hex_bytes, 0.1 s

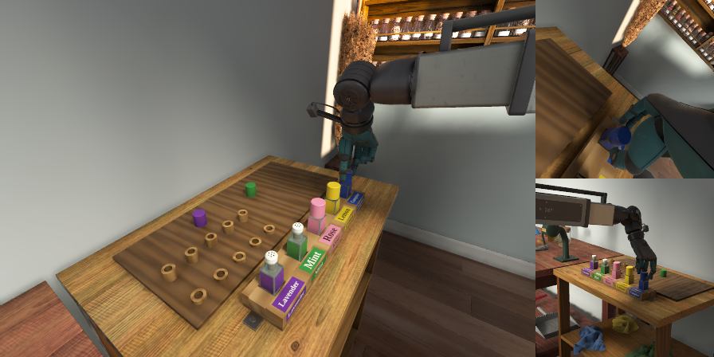R 193 274 554, -8 99 -14, 53 16 83, 42, tips 15 19 122, 24 76 123, 6 76 123, -9 32 78, -18 32 70. Camera 367, -1 46 89, 100 2 0

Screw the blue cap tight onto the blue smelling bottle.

7FD8027F88008058288FC8078138008007DC7FF800800800800800800800800800
